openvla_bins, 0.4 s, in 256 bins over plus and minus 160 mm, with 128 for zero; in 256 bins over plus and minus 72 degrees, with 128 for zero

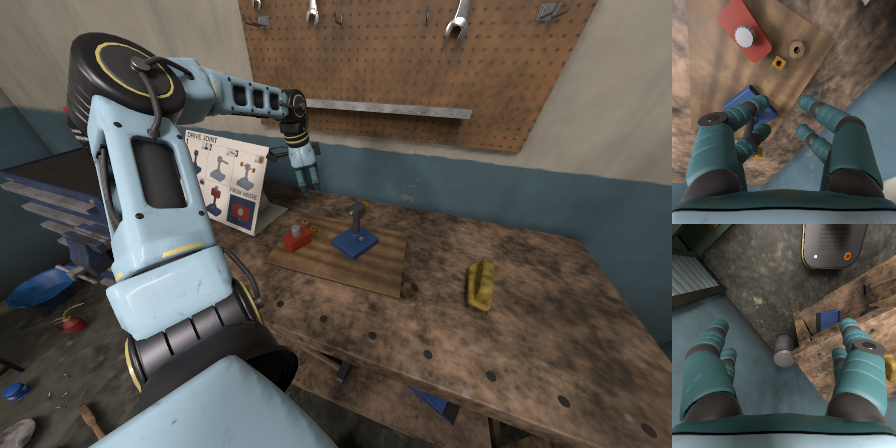R 423 291 -50, 0 79 62, -63 -48 61, 112, tips 19 -66 131, 19 66 131, -19 66 131, -19 -66 131. L -72 -114 661, 17 69 70, -13 -69 71, 29, tips 19 22 131, 19 -23 131, -19 -23 131, -19 22 131. Base. Head 51 38. Camera 515, 0 -79 -62

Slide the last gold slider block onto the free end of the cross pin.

128 128 128 128 128 128 255 128 128 128 128 128 128 128 128 128 128 128 128 125 173 164 133 91 77 66 128 128 128 128 128 128 128 128 128 128 128 128 128 128 128 128 128
